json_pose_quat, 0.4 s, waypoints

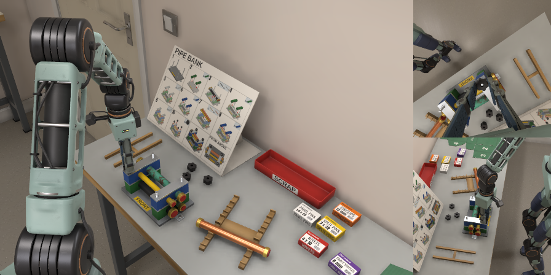R 412 297 125, 0 -1 -100, 44 90 -1, 29. Base. Camera -139 -493 974, 59 51 -63, 66 -75 0
{"arm": {"position": [0.412, 0.297, 0.125], "rotation": [0.000, -0.226, -0.974, 0.003], "gripper": 0.029}, "base": [0.000, 0.000, 0.000]}

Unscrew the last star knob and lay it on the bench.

{"arm": {"rotation": [0.003, 0.236, -0.972, 0.000], "gripper": 0.021}}
